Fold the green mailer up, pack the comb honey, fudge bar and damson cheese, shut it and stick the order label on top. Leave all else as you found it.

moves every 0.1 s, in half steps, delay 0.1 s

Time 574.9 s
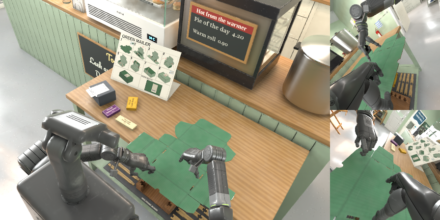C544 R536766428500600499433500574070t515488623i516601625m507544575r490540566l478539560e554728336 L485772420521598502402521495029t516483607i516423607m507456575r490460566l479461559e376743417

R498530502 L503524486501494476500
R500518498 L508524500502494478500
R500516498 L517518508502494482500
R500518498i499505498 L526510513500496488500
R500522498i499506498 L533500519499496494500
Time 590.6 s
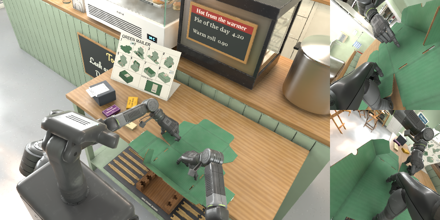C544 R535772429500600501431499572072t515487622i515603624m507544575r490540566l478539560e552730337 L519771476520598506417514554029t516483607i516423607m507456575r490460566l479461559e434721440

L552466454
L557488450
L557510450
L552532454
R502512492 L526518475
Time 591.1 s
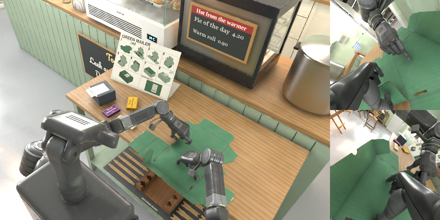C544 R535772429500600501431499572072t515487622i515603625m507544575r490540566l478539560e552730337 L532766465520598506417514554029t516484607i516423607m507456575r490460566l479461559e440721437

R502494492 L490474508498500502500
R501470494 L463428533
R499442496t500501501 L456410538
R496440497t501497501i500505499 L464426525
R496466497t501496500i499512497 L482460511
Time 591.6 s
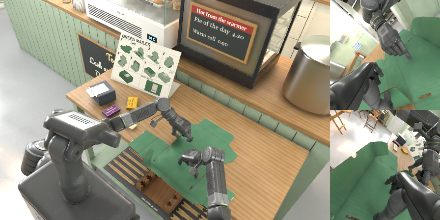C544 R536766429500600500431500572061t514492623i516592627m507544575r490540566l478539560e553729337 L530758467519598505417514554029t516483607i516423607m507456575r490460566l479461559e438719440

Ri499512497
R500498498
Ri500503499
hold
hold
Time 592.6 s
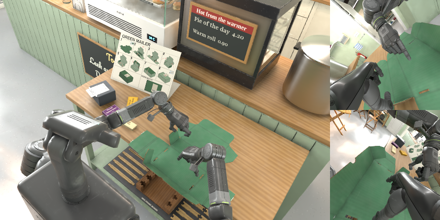C544 R535762428500600500431500572071t515488623i515604624m507544575r490540566l478539560e554727337 L528753469519598504417514554029t516483607i516423607m507456575r490460566l479461559e436717441

hold
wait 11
R505470487t500507502i500498501 L491494476502502502500t499502502i499498502
R509446475t500513501i500492501 L483490454503504507500t499508509i499492510e473512505
R511436466502504500500t500515500i500488501 L477488440505504507500t499511514i499487517e466514505
R506446458502508500500t500511496i500488496 L479488441507504507500t499515514i500488514
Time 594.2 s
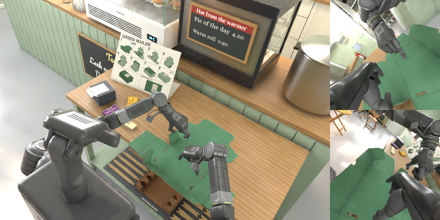C544 R537757426500600500431500572063t515495625i515600625m507544575r490540566l478539560e556726336 L526752464517598505417512555033t515486610i515420612m507456575r490460566l479461559e433719442

R502456451502512500500t500509491i500489491 L479490441505504507500t500517508i501486506
R496468448502516502500t501512484i501488484 L481492443505504507500t501515503i501489501
R492484447504520503500t501508488i501491486 L482498447505504507500t501510499i500489498
R486496446504524503500t500505492i500497493 L483508454503504507500t500505499i500495499
R483504445504524503500t499502499i499500501m500500499 L486518460503502505500
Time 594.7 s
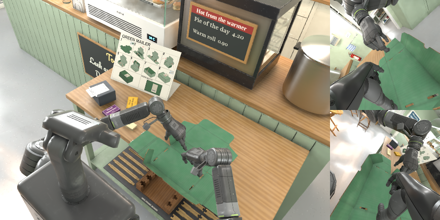C544 R537747415499600503440497580032t516515610i516578610m507544575r490540566l478539560e561726323 L521750450511599510419504558068t516510624i515397625m507456575r490460566l479461559e427722442

R482506447505526503500t500508498i500494500m500500497r500500498l501500498 L486526467501502504500
R482508447505526503500t500501500i500499499m500500499r500500499l501500500 L492536478
R480510447505524503500t500505499i501494497m500500499r500500498l500500499 L496542491
R480510447504524503500t500497499i500502499m500500501r500500501l500500501 L498548498
R482510447504524503500 L498548500502500500500
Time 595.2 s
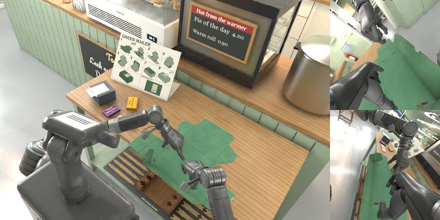C544 R533749401498600508460492591025t516519608i516575608m507544573r490540565l479539559e560730305 L519758443508599511419500559072t515512623i515395624m507456575r490460566l479461559e424727440

R482512449506524501500 L498548500
R483518452506522501500i500502500 L498546500
R487528463504520503500 L498534500
R493542474502516502500 L498524500
R497552485502512500500 L500516500
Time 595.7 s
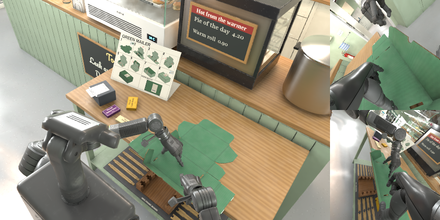C544 R529754389498599513479487597029t516517607i516577608m507544574r490540566l479539559e557731288 L519770443508599511419500559072t515512623i515395624m507456575r490460566l479461559e423731437

R502556492 L498516500
R504556501500504500500 L498518500
R510552510 L496522501i500499500
R523522525500500500500 L498524502
R539486539500496500500 Lt501498501
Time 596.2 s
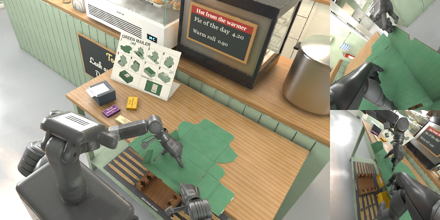C544 R530768388498599514485486598029t516517607i516578608m507544574r490540566l479539559e552735283 L519772443509599512419501559073t514514622i515395624m507456575r490460566l479461559e423732436

R548466546504486501500
R546466544506476501500 Lt501497501
R532470541508468502500 Lt502496501
R516474542509464504500 Li502498499
R501478543511462504500 Lt502496502
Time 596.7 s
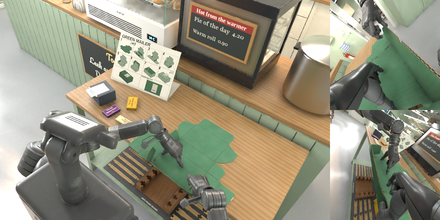C544 R539762397495598517471483594029t516517607i516578608m507544574r490540566l479539559e558731292 L519772443510599512419501559073t514514622i514396624m507456575r490460566l479461559e423732436

R491478543511462504500 Lt502496502i502497499
R479482541509462504500 Lt502495502
R470484537507462506500 Li501496499
R459490530507462507500 Lt501494502
R451492521507462507500
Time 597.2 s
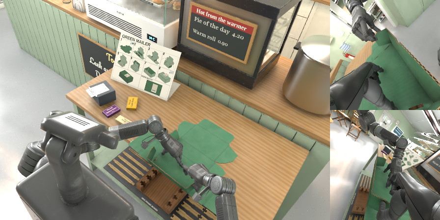C544 R535757407484596522443473577030t516516607i516578608m507544574r490540566l479539559e559731305 L520772443509599512419501559074t515514622i515395624m507456575r490460566l479461559e424732436

R445500511507462507500 Lt501493502
R442506504507462507500
R442514496507464507500
R450514494505466507500
R495490505501478504500
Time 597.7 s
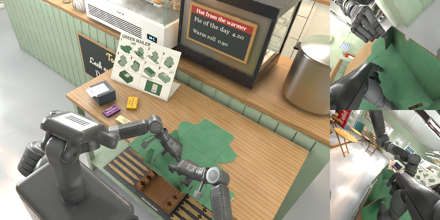C544 R521758409471593520423465552029t516517607i516578608m507544574r490540566l479539559e556734315 L519772443509599512419500559073t515513623i515394623m507456575r490460566l479461559e424731436

R545460521498492500500 Lt502493502
R578446530497502495500
R585454532493506493500 Li501499500
R590478529492512490500
R593502525492516488500 Lt501492503
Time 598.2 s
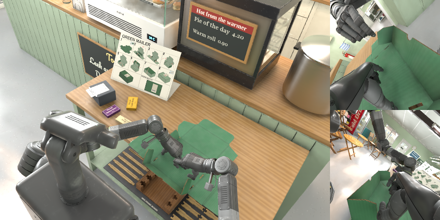C544 R530750414470594517418466547029t516517607i516578608m507544574r490540566l479539560e559728323 L519772444509599512419500559073t515513623i515394623m507456575r490460566l479461559e424731436

R596514522490518488500
R596516522491520486500
R594520521491520486500 Li501500500
R594526521491520486500
R587540522493522484500e506478522 Li500499500
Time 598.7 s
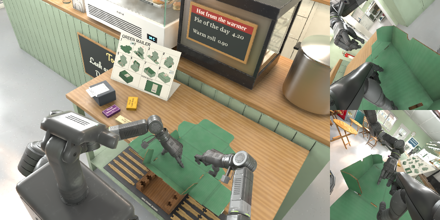C544 R554753419483598513424479561029t516517607i516578608m507544574r490540566l479539560e562721329 L519772444509599512419500559073t515513623i516394624m507456575r490460566l479461559e424731436

R575554523496522481500 Lt501491503i500499500
R561572523498524479500
R547576520500522482500
R526554511500514488500
R509522506501506494500
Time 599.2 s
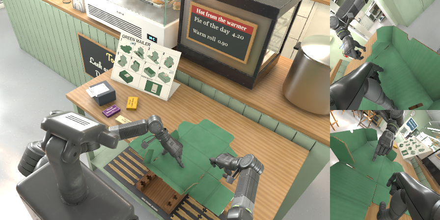C544 R573767425499599510435492576029t516517607i516578608m507544574r490540566l479539560e561720334 L519772443509599512419500559072t515513623i515394624m507456575r490460566l479461559e424731436

Lt501491503i501500500
R500500500 Li501500500
Li501500500
Li501500500
Li501500500
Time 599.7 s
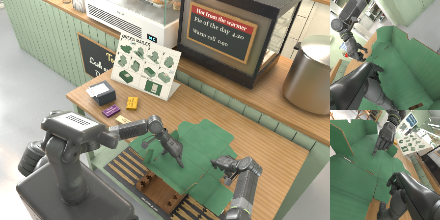C544 R574770425502599511437493577029t516517607i516578608m507544574r490540566l479539560e560721334 L519772443509599512419500559072t515513623i515395624m507456575r490460566l479461559e424731436

R501502504 Li500499500
Lt501490503
R501500504
Li500501500
hold
hold
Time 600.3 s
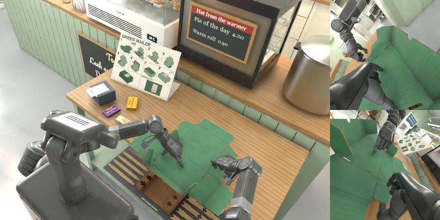C544 R575770426502599511437493577029t516517607i516578608m507544574r490540566l479539559e560721334 L519772443509599512419500559073t515512623i515393623m507456575r490460566l479461559e424731436

Li500502501
hold
hold
R499514504
R499528506 L496524499498500502500t501490502
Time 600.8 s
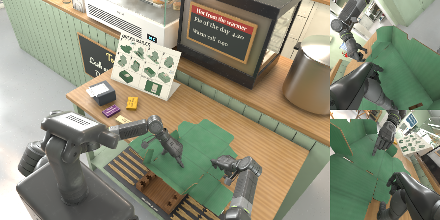C544 R575770426502599511437493577029t516517607i516578608m507544574r490540566l479539559e560721334 L519772443509599512419500559072t515512623i515394623m507456575r490460566l479461559e424731436

R496530507 Li501503501
R494520507
R490508510 Lt502489503
R487502514
R490490510
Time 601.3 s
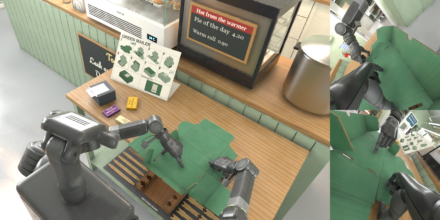C544 R573775427502599511437493577029t516516607i516577608m507544574r490540566l479539560e558722337 L519772443509599512419500559073t515513622i515393623m507456575r490460566l479461559e424731436

R490480508
R490466510 Lt502488503i501503501
R487456514
R482452519t501503499 Li501503501
R475456521t501503498 Lt502487504
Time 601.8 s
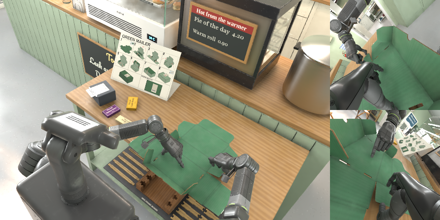C544 R572769429503599511437493577031t516515608i516578608m507544574r490540566l479539559e559721336 L519772443509599512419500559074t515514622i515394623m507456575r490460566l479461559e424731436

R470462527t501504498 Li502504501
R474470525
R504490511507498497500 Li502506502
R538512492513498495500 Li502508503
R560542488518500491500 Li502510503
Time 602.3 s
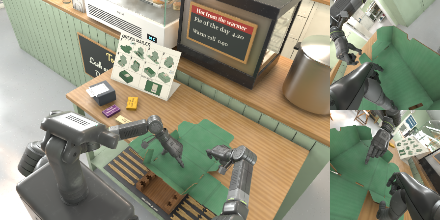C544 R569761432504599514436492577027t517518606i516578608m507544574r490540566l479539560e559718338 L519772443509599512419500559073t515512623i515393623m507456575r490460566l479461559e424731436

R557562493520498492500t499498501 Lt502488503i501512503
R528562504515498495500e489518502 Li501513503
R502544513 L494524501i501514504
R481520521 Lt502486504i501514504
R470500527 Li502514504
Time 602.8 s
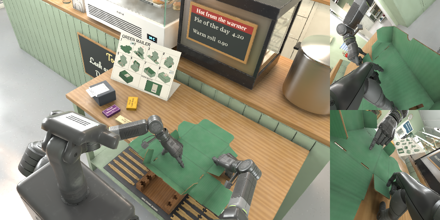C544 R577774433508596525435485575029t516517607i516578608m507544574r490540566l479539560e558722337 L520772443509599511419501559073t515514623i515395623m507456575r490460566l479461559e424732436

R463476531497496495500
R461456533494490491500 Lt502486504
R459454530491482484500
R462468525488478479500 Lt502485504
R476482516491484486500
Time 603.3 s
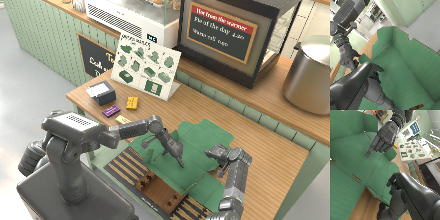C544 R568767440514597522428494569030t516516607i516578608m507544574r490540566l479539560e557720342 L520772443510599511419501559072t515513623i515395624m507456575r490460566l479461559e424732436

L494524501
hold
Rt500501499
hold
hold
hold
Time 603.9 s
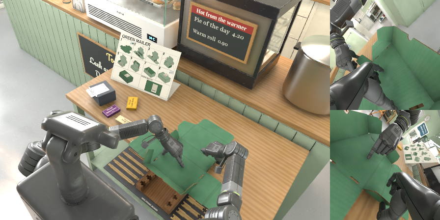C544 R567765441517597520425500566029t516517607i516578608m507544574r490540566l479539560e556717345 L520772443509599511419501559072t516513623i516395624m507456575r490460566l479461559e424732436

hold
Ri500499500 Lt501485503
R502498498i501495500
R507498497i500495500 Li501513503
R507498497i500495500
R507498497i500495500
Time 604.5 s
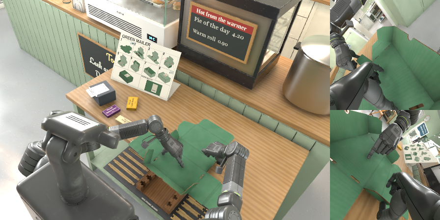C544 R567765440517597520425500566027t516517607i517573608m507544574r490540566l479539560e556717345 L520772443509599511419501559072t515513622i516395624m507456575r490460566l479461559e424732436

R507496497i501495500 Lt501484504
R509496498i501495500
Ri501495500
Ri500495500
R500500500i500495500
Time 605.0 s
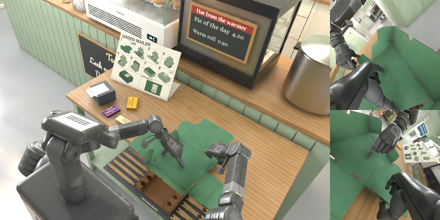C544 R569765440517597520425500566023t516517607i518565608m507544574r490540566l479539559e557717345 L520772443509599511419501559072t515513623i515395624m507456575r490460566l479461559e424732436

Ri500495500
Ri501495500 Lt501483504
Ri501495500
Ri501495500 Lt501484504
Ri500495500
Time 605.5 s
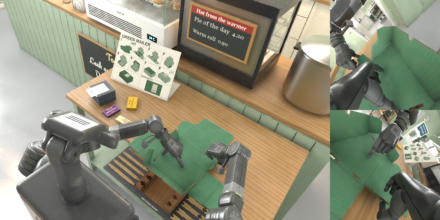C544 R569765440517597520425500566019t516517607i519557608m507544574r490540566l479539559e557717345 L520772443509599511419501559072t515513623i515395624m507456575r490460566l479461559e424732436

Ri500495500 Lt501485503i501514503
Rt500501500i500500499
Rt500505499i500498497m500500499r500500499l500500499
Rt500509498i501495496m500500497r500500497l500500497 Lt501486503
Rt501511498i502492496 Lt501487503
